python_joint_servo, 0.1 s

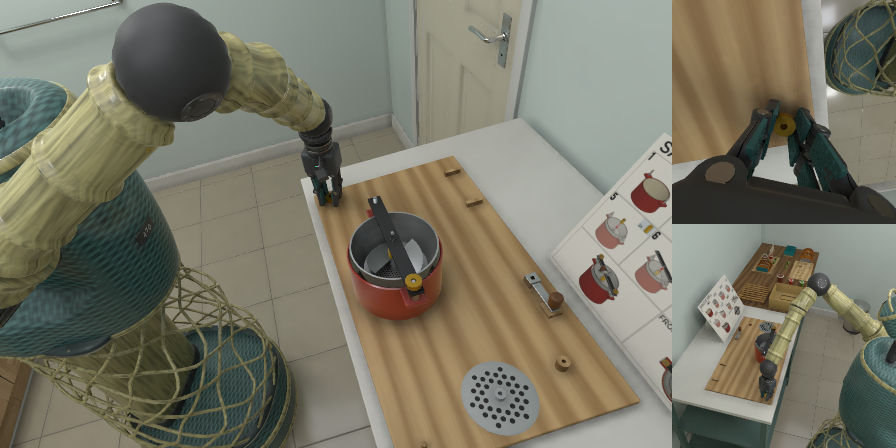R joints 125 -8 56 106 -58 -48 8, 524 254 32, 0 0 -100, -99 11 0, 23. Torso joints 609. Camera 757 -513 747, -21 67 -72, 98 13 -16
arm.servo_j([2.174, -0.145, 0.973, 1.858, -1.019, -0.840, 0.136])
arm.gripper.move(0.023)
torso.move(0.609)

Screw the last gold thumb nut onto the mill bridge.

arm.servo_j([2.182, -0.128, 0.993, 1.862, -1.015, -0.863, 0.133])
arm.gripper.move(0.000)
